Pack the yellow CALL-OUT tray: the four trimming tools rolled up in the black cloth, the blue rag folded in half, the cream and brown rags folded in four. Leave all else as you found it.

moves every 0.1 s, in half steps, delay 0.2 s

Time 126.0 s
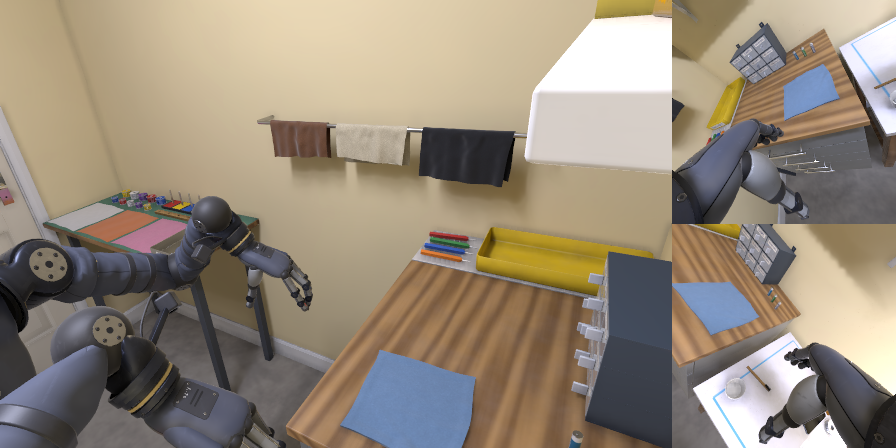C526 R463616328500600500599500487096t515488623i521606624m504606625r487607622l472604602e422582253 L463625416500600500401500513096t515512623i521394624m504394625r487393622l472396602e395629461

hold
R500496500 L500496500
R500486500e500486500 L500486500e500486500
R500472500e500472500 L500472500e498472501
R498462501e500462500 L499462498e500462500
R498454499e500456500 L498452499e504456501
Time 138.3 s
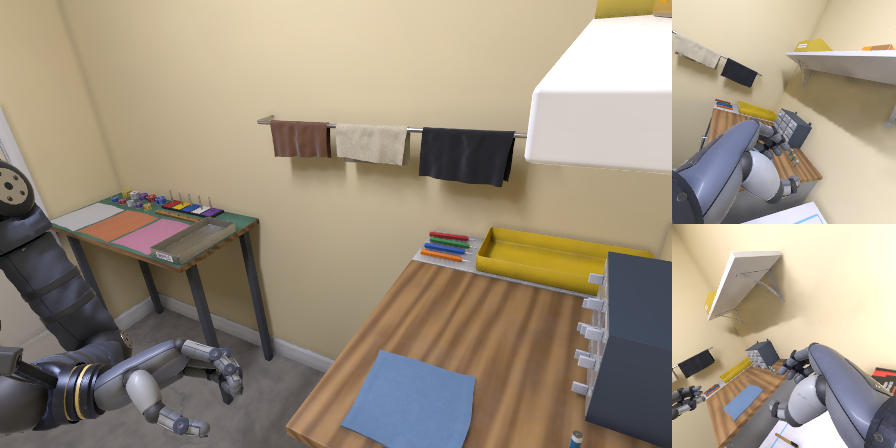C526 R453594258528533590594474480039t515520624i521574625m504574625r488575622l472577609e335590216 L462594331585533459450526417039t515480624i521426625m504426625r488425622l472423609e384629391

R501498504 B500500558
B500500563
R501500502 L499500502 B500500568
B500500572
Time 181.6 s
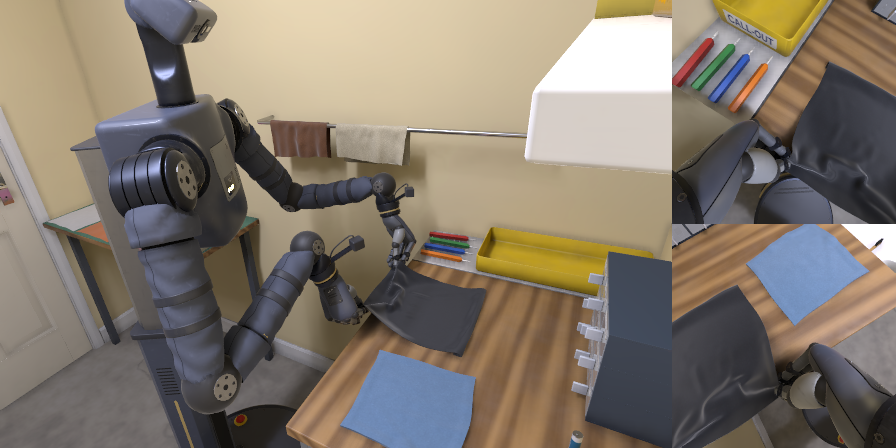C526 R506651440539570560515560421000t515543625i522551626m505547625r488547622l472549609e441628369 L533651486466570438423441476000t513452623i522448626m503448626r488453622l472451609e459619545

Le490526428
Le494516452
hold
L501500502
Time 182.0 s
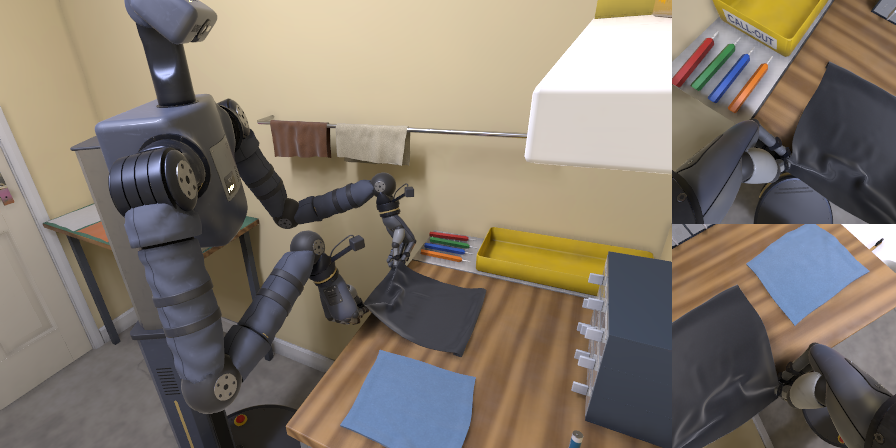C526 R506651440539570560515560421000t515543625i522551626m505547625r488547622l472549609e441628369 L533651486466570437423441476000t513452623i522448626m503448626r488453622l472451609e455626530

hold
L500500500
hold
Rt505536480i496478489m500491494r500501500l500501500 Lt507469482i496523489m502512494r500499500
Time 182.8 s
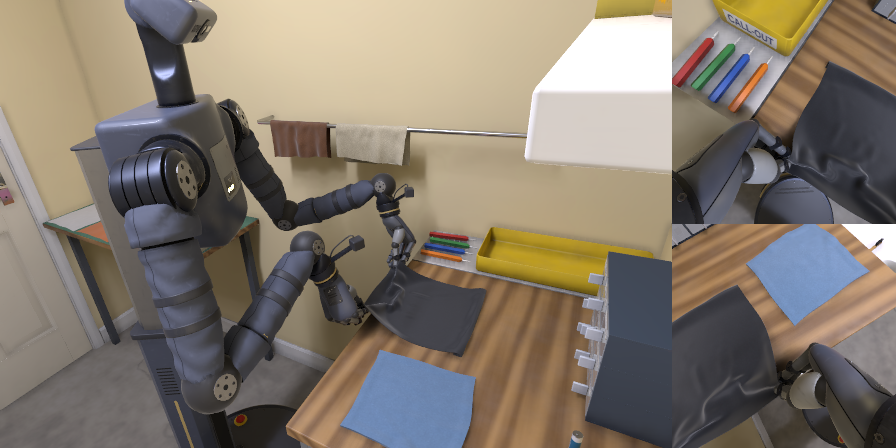C526 R506651440539570560515560421000t516543624i523552626m506550625r487550622l472552609e441628369 L533651486466570438423441476000t513452623i523447626m503447626r487450622l472449609e455627527

Rl501503499 Lt502512502i498497499m501497500r500496500l500495500
Rt500497500i499501499m500501500 Lt500503501i499499500m500499500
Rt501500500i500499500 Lt500499500
Rt500497500i500503500m501502500r500504500l500504500 Lt500501500i501497500m500497500r500497500l500496500
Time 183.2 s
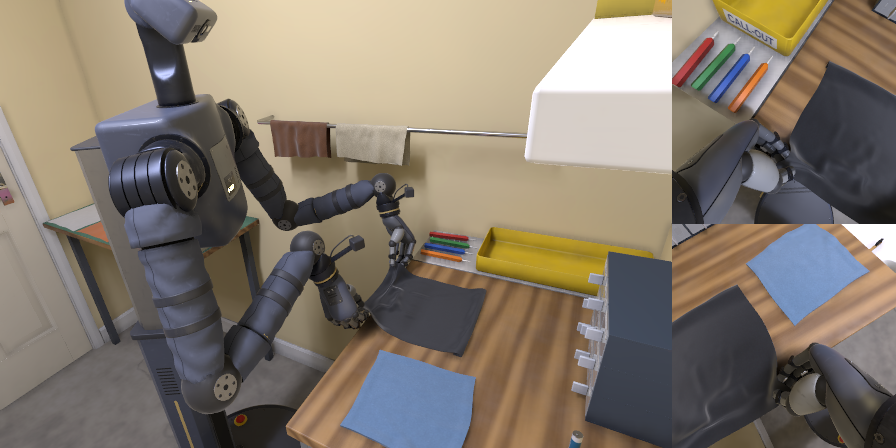C526 R506651440539570560514560421009t515535625i521559625m503559625r488558622l472560609e441628369 L533651486465570438423441476010t515467624i520442625m504442625r487442622l472440609e455627528

Rt500497500m500503500
Lr500497500
hold
Rt500496500i500503500m500504500r500503500l500503500 Lt500504500i500496500m500496500r500496500l500496500
Rr500503500l500503500
hold
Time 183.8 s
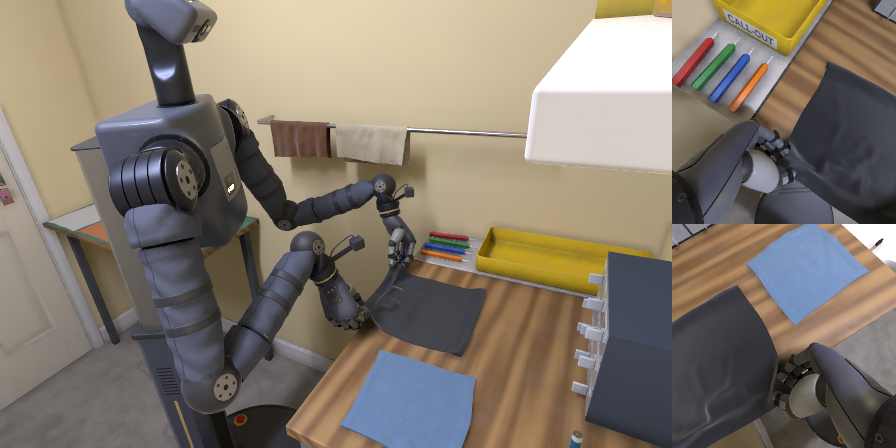C526 R506651440539570560514560421014t515532624i521562625m504561625r488562622l472564609e441628369 L533651486465570438423441476014t515468625i521439625m504439625r488438622l472436609e455627527

Rt500499500
Rt500496500i500504500m500503500r500504500l500504500 Lt500504500i500497500m500496500r500496500l500497500
Rm500503500 Lm500497500
Rt500497500
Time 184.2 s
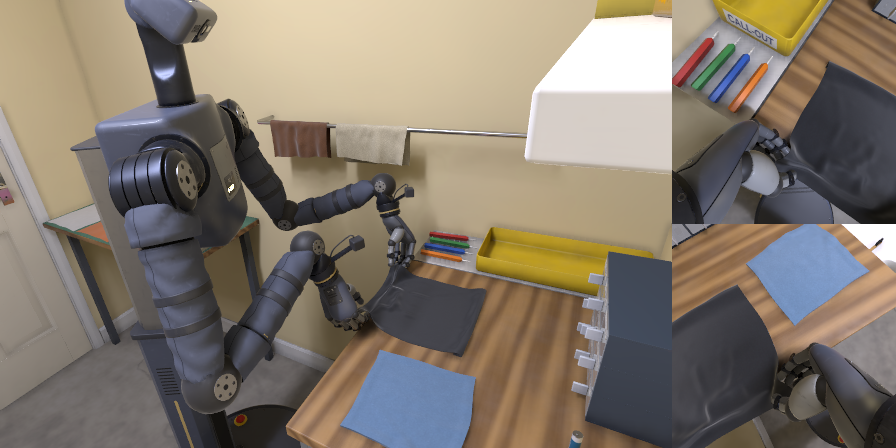C526 R506651440539570560514560421021t515529624i521564625m504565625r488565622l472567609e441628369 L533651486465570438423441476021t515471625i521435625m504435625r487435622l472432609e455627527

Lt500501500
R496498493m500501500l500501500 L503500505i500499500m500499500l500499500
R489498482 L508498516
R486498477i500501500r500501500 L513496526t500501500
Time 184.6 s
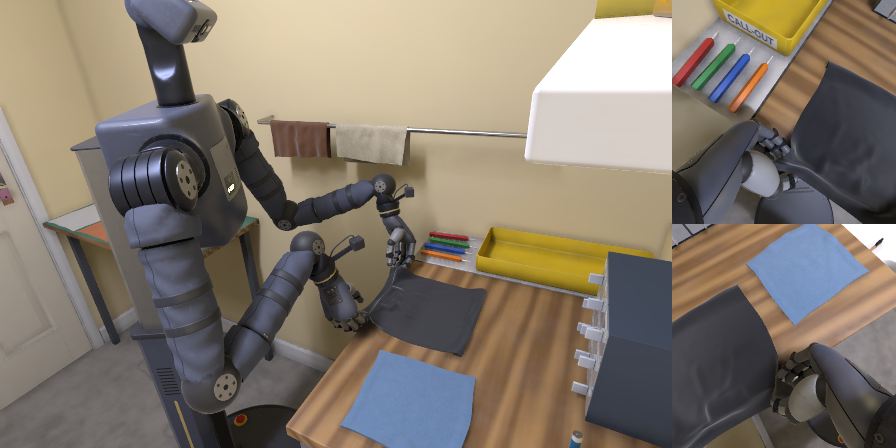C526 R506651440539570560514560421028t515525624i521568625m504568625r488569622l472571609e441628369 L533651486465570438423441476028t515475625i521432625m504432625r487431622l472430609e455627527

R485496475 L515496527
R485496473t500499500m500501500 L515496527i500499500r500499500l500499500
R485498473 L515498525
R489498480 L511498520
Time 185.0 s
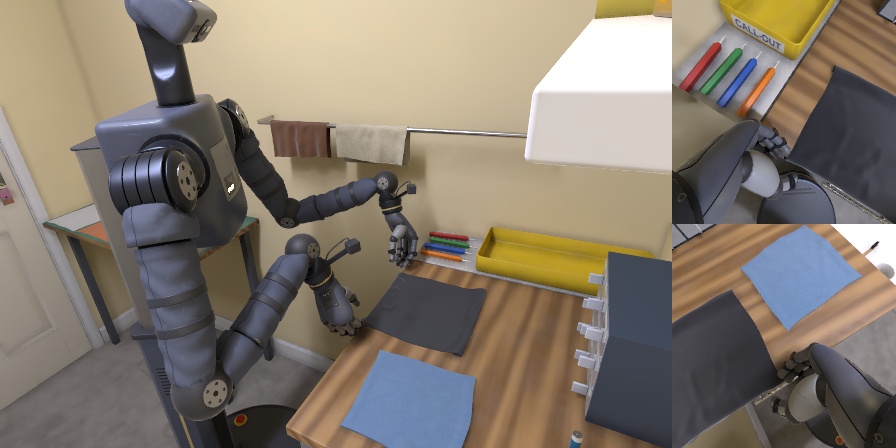C526 R504650436539570560514560421029t515525624i521569625m504569625r487569622l472571609e438627365 L536651491465570438423441476029t515475625i521431625m504431625r487431622l472429609e457625530

R494498491 L507498511
hold
hold
hold
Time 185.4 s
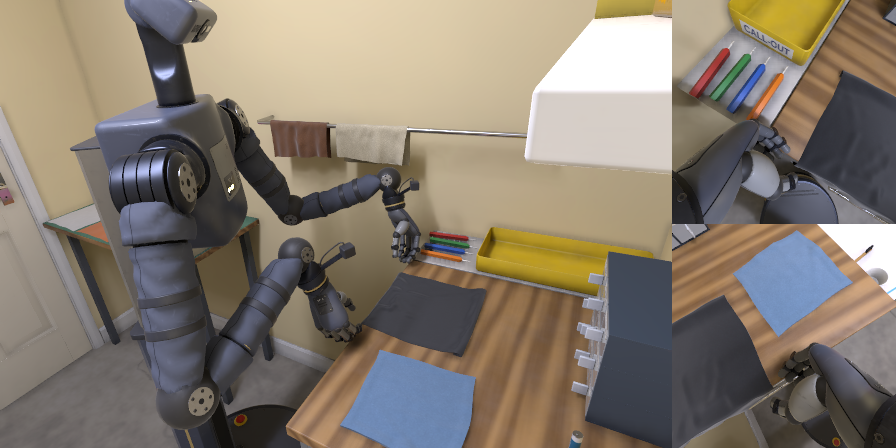C526 R501650432539570560515560421030t515524624i521569625m504570625r487570622l472571609e435625361 L538650495465570438423441476030t515475625i521430625m504431625r487430622l472428609e459624531

hold
hold
L499500498
hold
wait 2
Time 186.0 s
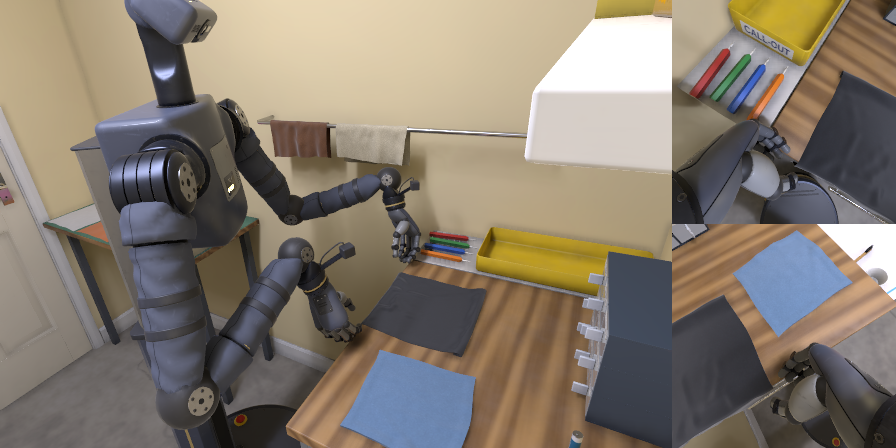C526 R501650432539570560514560421030t514524624i521569625m504570625r487570622l472571609e435625361 L538650495465570438423441476030t515475625i521430625m504431625r487430622l472428609e459624531

hold
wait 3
R497500495 L505488503510494497500
R493498489 L510476506521488494500
R490496486e495490481 L514472505525488493500
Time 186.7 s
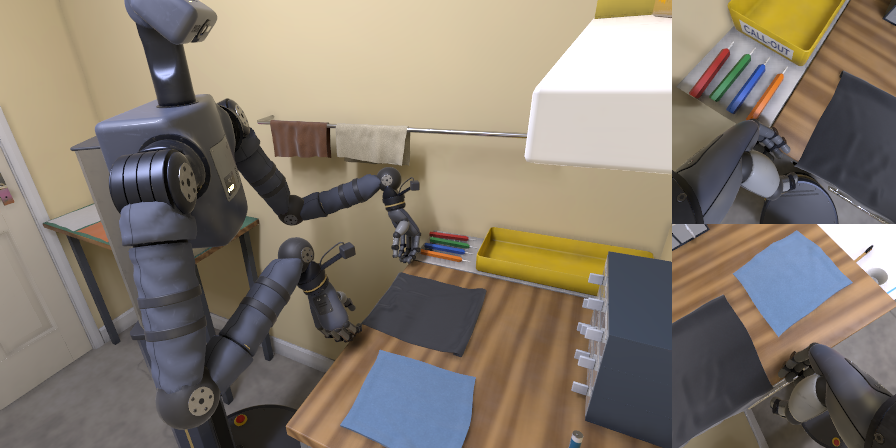C526 R501650432539570560514560421030t514524624i521569625m504570625r487570622l472571609e435625361 L538650495466571438423441475030t515475625i521430625m504431625r487430622l472428609e459624531

R490494486 L516476504523488494500
R491494488 L520478505523486494500
R491496488 L520482507526486495500
R493496487 L522484507525488493500
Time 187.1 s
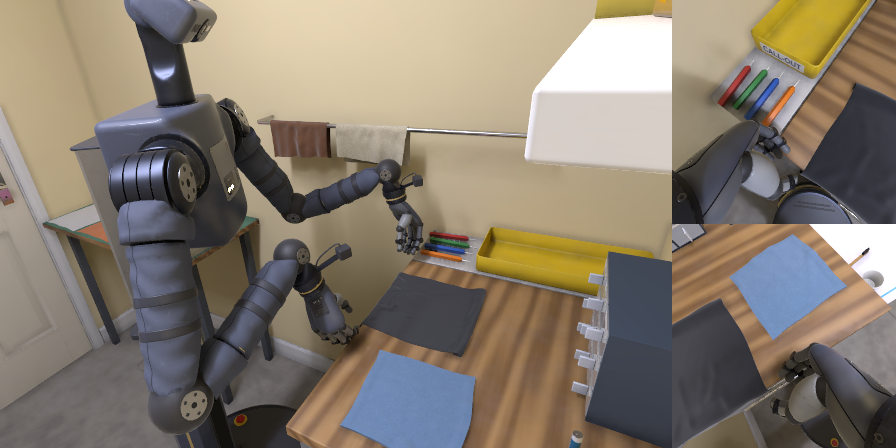C526 R499649429539569560515560421030t514524624i521569625m504570625r487570622l472571609e434624357 L542645497475583449424451457030t515476625i521430625m504431625r487430622l472428609e462623531

R493496487 L522488505523488494500
R491496488 L524492504523486494500
R491496488 L526496506523486494500
R491496488 L527498507521484494500
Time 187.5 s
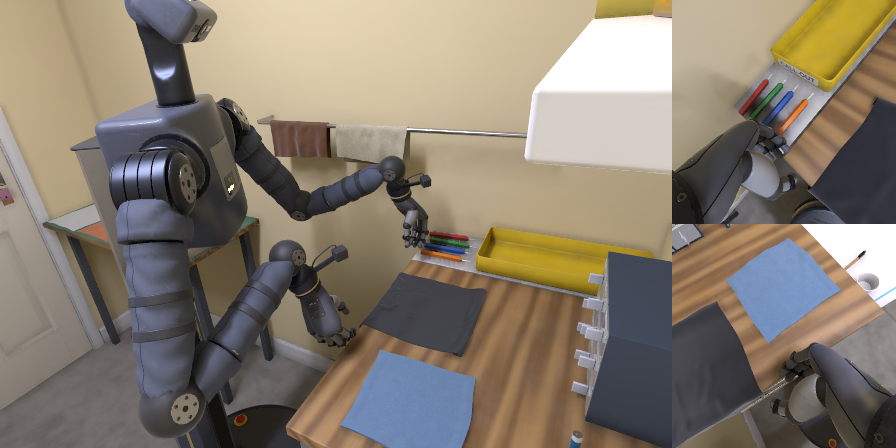C526 R497648426539570560514560421030t514524624i521569625m504570625r487570622l472571609e432622355 L547642499484592463427464442030t515476625i521430625m504431625r487430622l472428609e467621530

R491496488 L529500507521482494500
R491496488 L533504506521482494500
R493496487 L534504505521482494500
R493496487 L536506505521482494500
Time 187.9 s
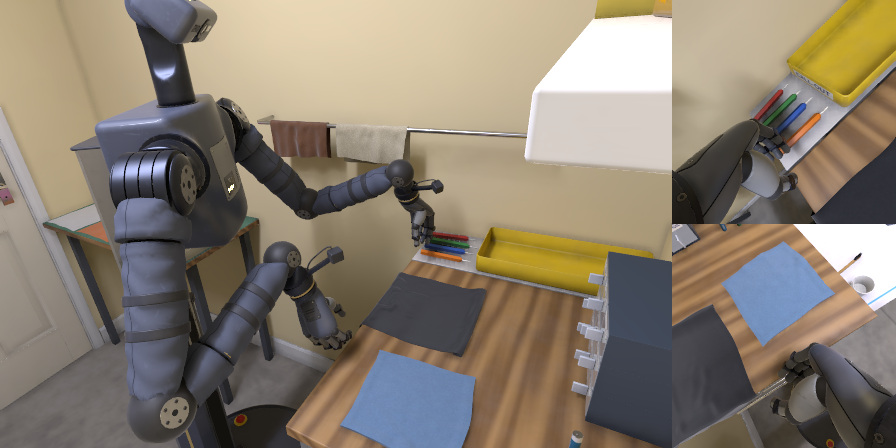C526 R495647423539570560514560421030t514524624i521569625m504570625r487570622l472571609e430620352 L554642501491597478434478428030t515476625i521430625m504431625r487430622l472428609e472618527

R491496488e481494490 L539510506521482494500
R491496488e476496494 L543514505521482493500
R493496487e476498496 L541514506519484493500
R494498493 L524508504512490497500
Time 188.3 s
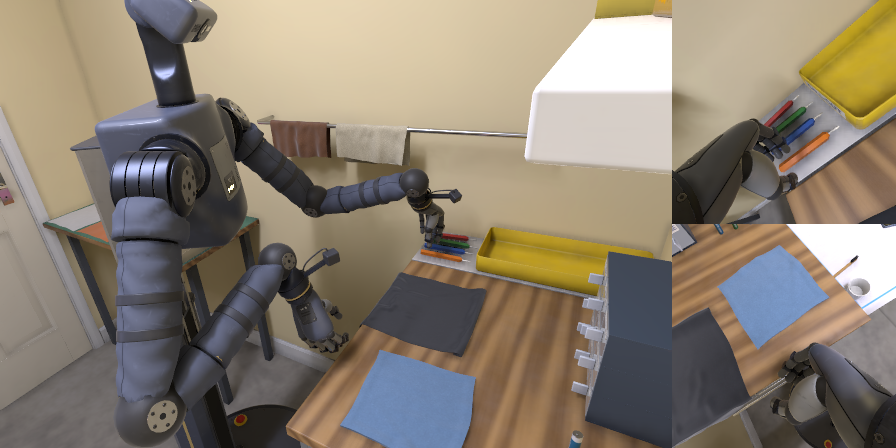C526 R493647421539570560515560421030t514524624i521569625m504570625r487570622l472571609e427619349 L563644503497600493445493417030t515476625i521430625m504431625r487430622l472428609e479614522

hold
hold
hold
R500500500
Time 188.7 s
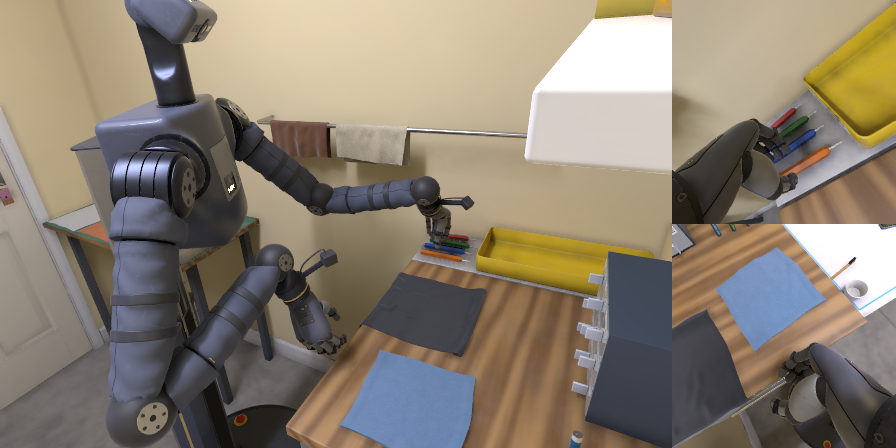C526 R493646419539570560515560421030t514524624i521569625m504570625r487570622l472571609e424618349 L567645504500600500450500414030t515476625i521430625m504431625r487430622l472428609e483611517

L500502500i500501500r500501500l500501500
L503514497
L505528497t500499500i500499500
L507534496i500501500
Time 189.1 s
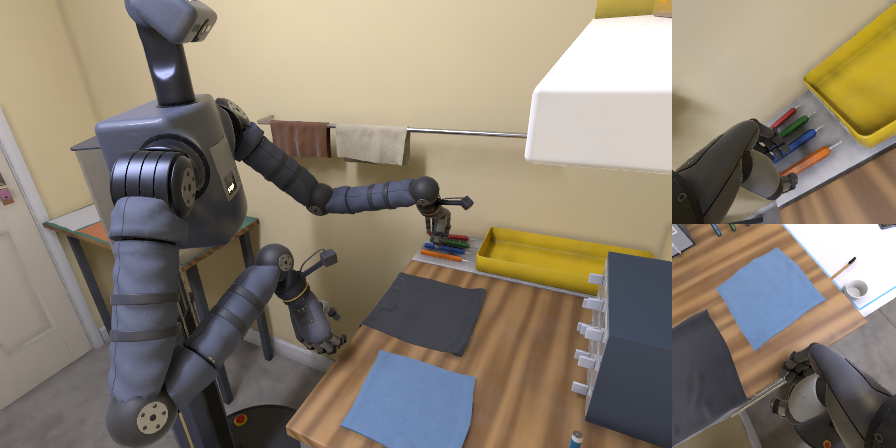C526 R493646419539570560514560421030t514524624i521569625m504570625r487570622l472571609e424618349 L567646504500600500450500414030t515476625i521431625m504431625r487430622l472429609e483612518

L505532497
L503524497
L499516498
L500512500
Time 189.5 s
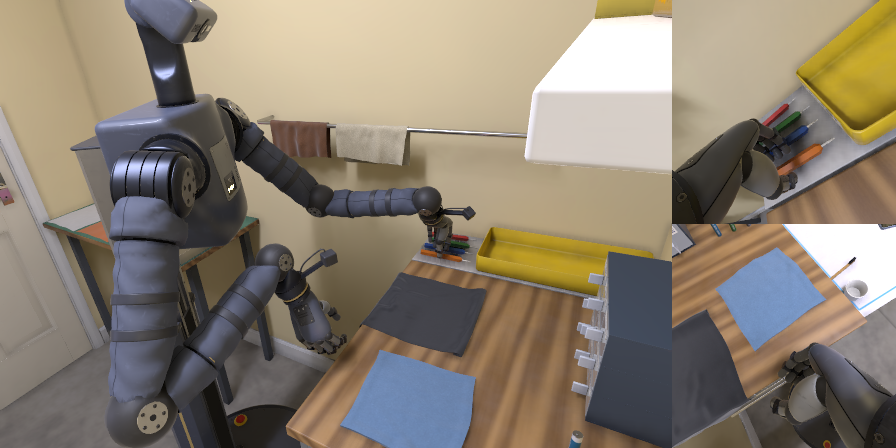C526 R493646419539570560514560421030t514524624i521569625m504570625r487570622l472571609e424618349 L568653503499600500450500414028t515475625i521432625m504431625r487431622l472429609e482612516

L500512500
L500508500
Lm500501500
hold
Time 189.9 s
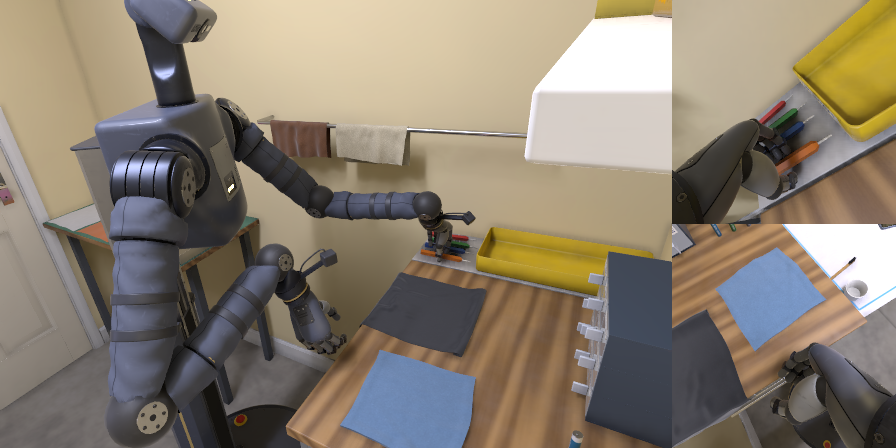C526 R492646419539570560514560421030t514524624i521569625m504570625r487570622l472571609e424618349 L568656503499600500450500414028t515475625i521432625m504431625r487431622l472429609e482612515

hold
Lt500494500i500504500m500505500r500505500l500505500
hold
Lt500495500i500504500m500505500r500505500l500505500
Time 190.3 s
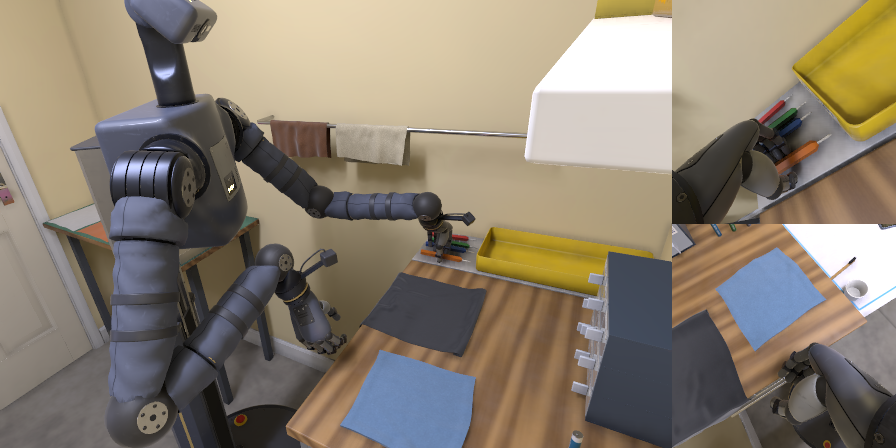C526 R493646419539570560514560421030t514524624i521569625m504570625r487570622l472571609e424618349 L568656503500600500450500414027t515474625i521432625m504432625r487431622l472429609e482612515

Lt500495500i500504500m500505500r500505500l500505500
Lt500495500i500504500m500505500r500505500l500505500
Lt500500499i500505500m500500499r500506500l500505500
Lt500497499i500501500m500502499r500505500l501505500
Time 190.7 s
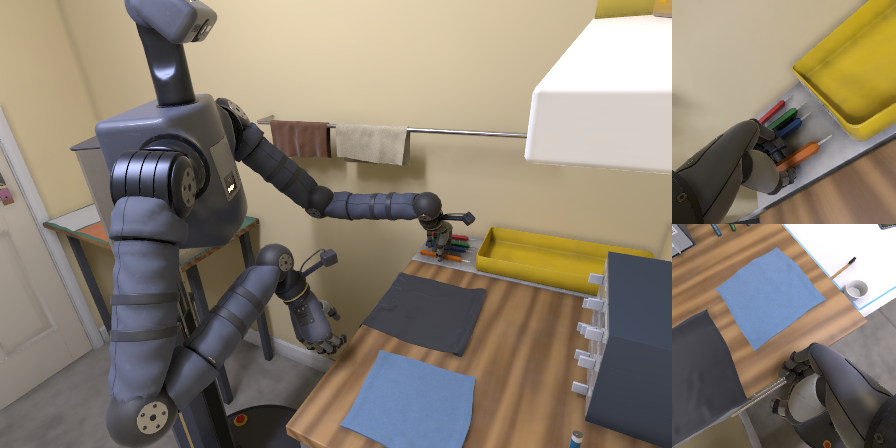C526 R493646419539570560514560421030t514524624i521569625m504570625r487570622l472571609e424618349 L568656503500600500450500414016t515469625i521438625m504438626r487438622l472436609e482612515

Lt501491498i499502499m500502499r500501499
Lt501486496i499503498m500503499r500502499
Lt501485496i500506498m500503499
Lt500487496i500507498m500504499r500501500
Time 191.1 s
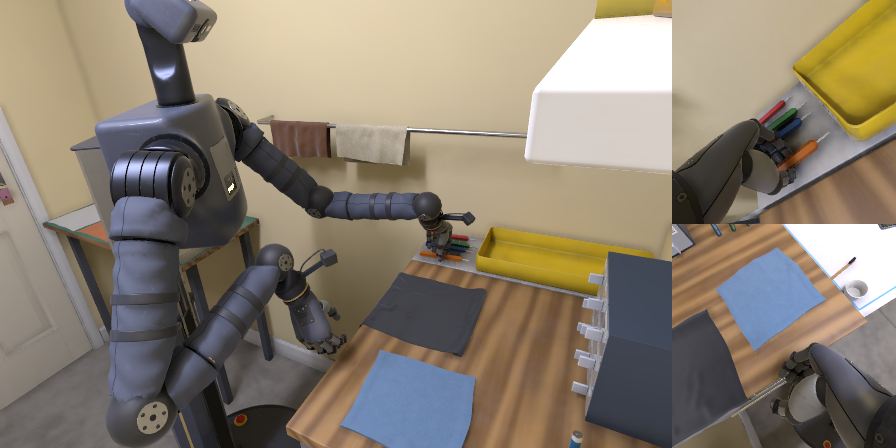C526 R493646419539570560514560421030t514524624i521569625m504570625r487570622l472571609e424618349 L568656503500600500450500414014t515468625i521438625m504439625r487441622l473442609e482612515

Lt499488497r501501500
Lr501502499
hold
hold
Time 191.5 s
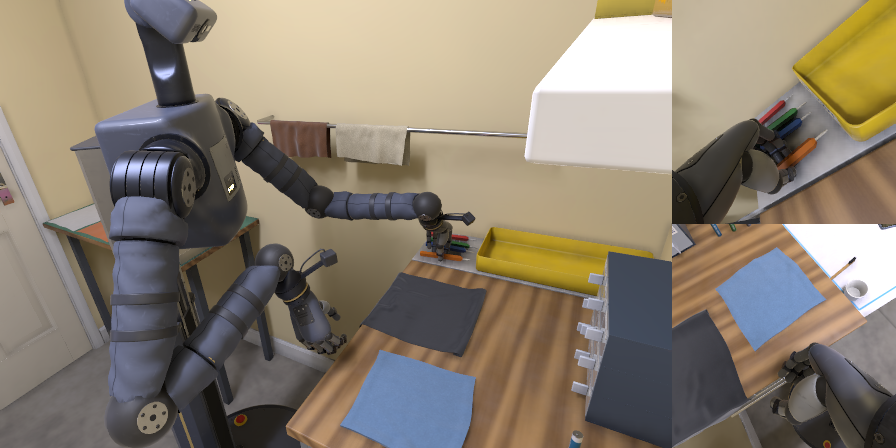C526 R492646419539570560514560421030t514524624i521569625m504570625r487570622l472571609e424618349 L568656503500600500450500414013t516467625i521438625m504439625r488441622l473442609e482612515

L500490500
L500480500t499488496r500501500
L500474500
L500472500
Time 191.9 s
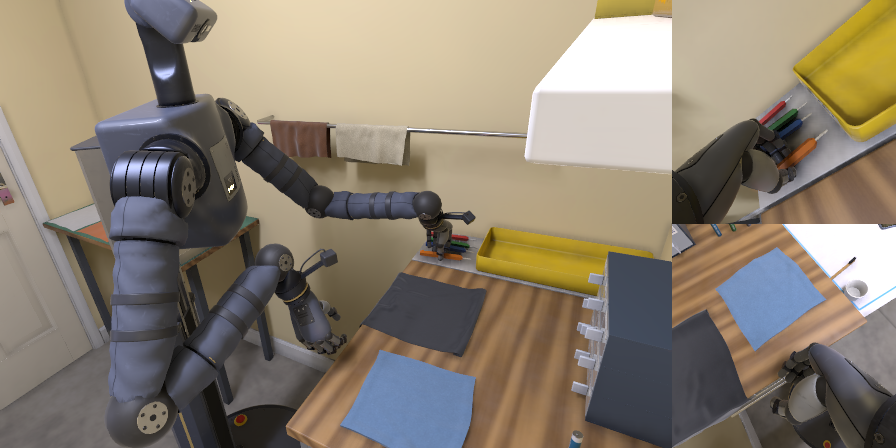C526 R493646419539570560514560421030t514524624i521569625m504570625r487570622l472571609e424618349 L569654503500600500450500414013t516467625i521438625m504439625r488442622l473442609e482612515

L500472500
L498474501
L500484500
hold
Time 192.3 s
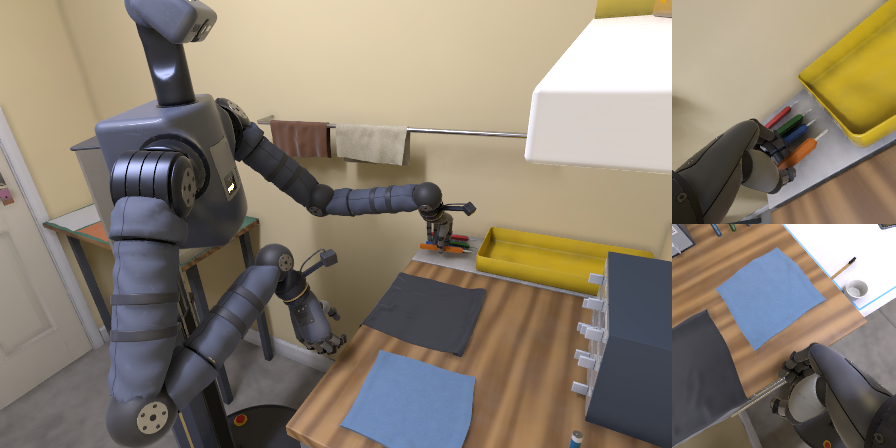C526 R493646419539570560514560421030t514524624i521569625m504570625r487570622l472571609e424618349 L568649503500600500450500414013t516467625i521438625m504439626r488441622l473442609e483612516

L500500500
hold
L498498499500502500500
L492488484500512500500t498489496m501505498
L488478468500524500500
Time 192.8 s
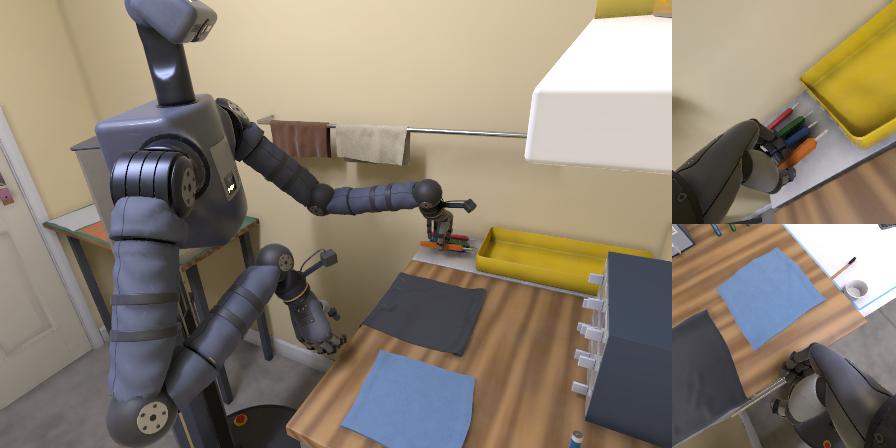C526 R493646419539570560514560421030t514524624i521569625m504570625r487570622l472571609e424618349 L569647503500600500450500414013t516467625i521438625m504439626r488441622l473442609e483611516

L484476463500530500500
L484478463500530500500e491506515
L485488465500530500500e491506515
L487496464500530500500e488508511
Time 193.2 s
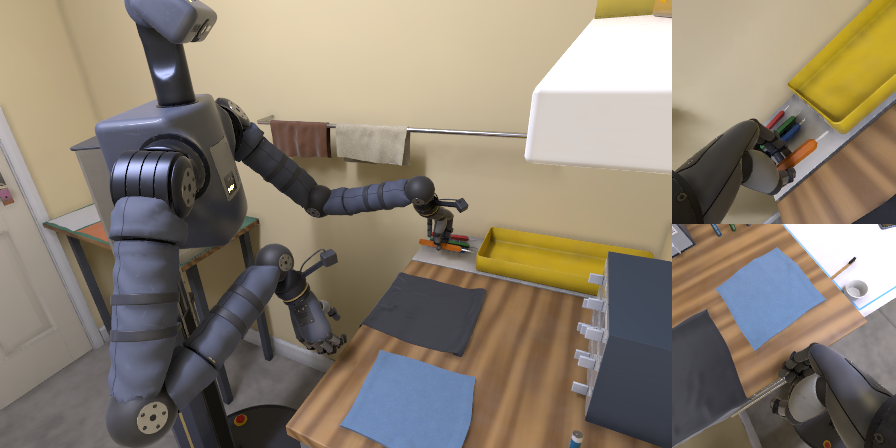C526 R492646419539570560514560421030t514524624i521569625m504570625r487570622l472571609e424618349 L566643496500600500435500424013t515467624i521439625m504440625r488441622l473442609e481613517

L487500464500528500500e488508509
L485500465500528500500
L485500465498530501500
L487500464498530501500
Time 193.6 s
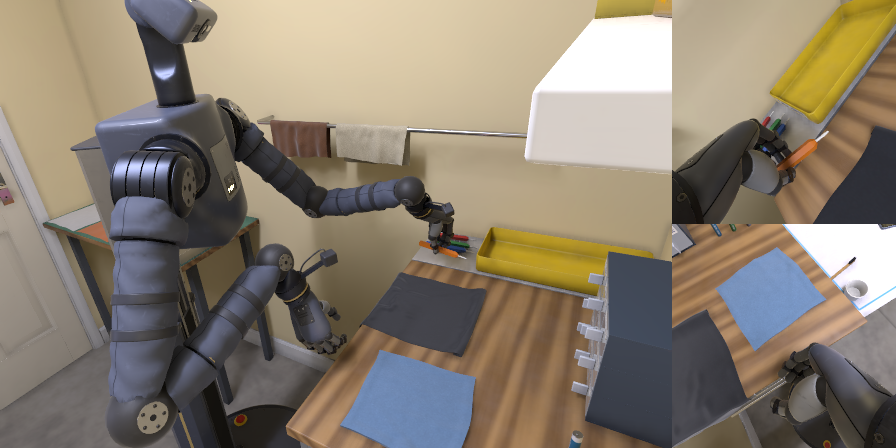C526 R493646419539570560514560421030t514524624i521569625m504570625r487570622l472571609e424618349 L563642488500600500420500440013t515467624i521439625m504440625r488441622l473442609e479614519

L487500464500530500500
L487500464500530500500
L487500464500528500500
L487500464500528500500
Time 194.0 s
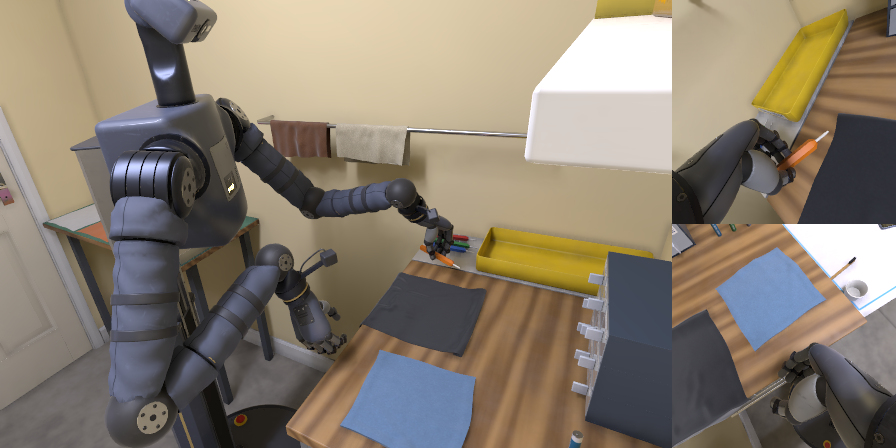C526 R493646419539570560514560421030t514524624i521569625m504570625r487570622l472571609e424618349 L559642480500600500408500461013t515467624i521439625m504440625r488441622l473442609e477615521

L485502465500530500500
L485502467498530501500
L488502468498530501500
L487502466500530500500
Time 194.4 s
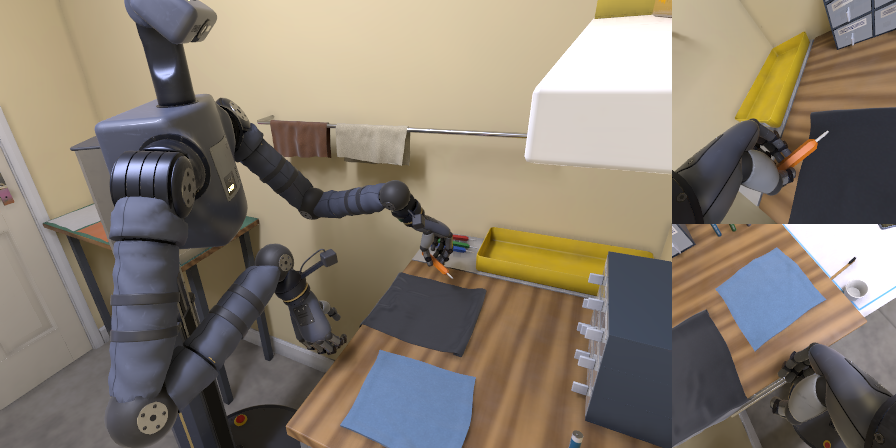C526 R493646419539570560514560421030t514524624i521569625m504570625r487570622l472571609e424618349 L556642472500600501402500482013t515467624i521439625m504440625r488441622l473442609e476616522

L487502466500528500500
L488502468498528501500
L488502470498530501500e503494512
L489502472499530498500e505494513
